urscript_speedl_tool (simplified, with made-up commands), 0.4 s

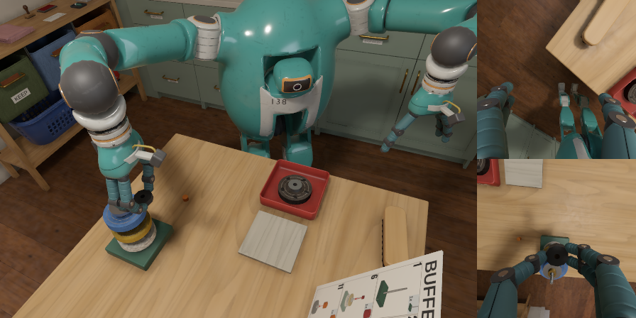R -217 457 374, 1 100 0, -29 0 -96, 26, tips 0 -22 145, 12 20 146, -12 22 146. L 380 540 569, 0 100 0, -98 0 -22, 126, tips 0 75 145, 12 -74 147, -12 -74 147. Base. Camera 690, -6 71 71, 100 8 0

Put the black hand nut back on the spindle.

right: speedl(in_tool([-0.147, -0.030, -0.004, 0.02, -0.01, -0.71]), a=5)
right: rq_move(232)
right: set_thumb([0.000, 0.000, 0.000])
right: set_index([0.000, 0.000, 0.000])
right: set_middle([0.000, 0.000, 0.000])
left: speedl(in_tool([0.000, 0.000, 0.000, 0.00, 0.00, 0.00]), a=5)
left: rq_move(0)
left: set_thumb([0.000, 0.000, 0.000])
left: set_index([0.000, 0.000, 0.000])
left: set_middle([0.000, 0.000, 0.000])
set_base([0.000, 0.000, 0.000])
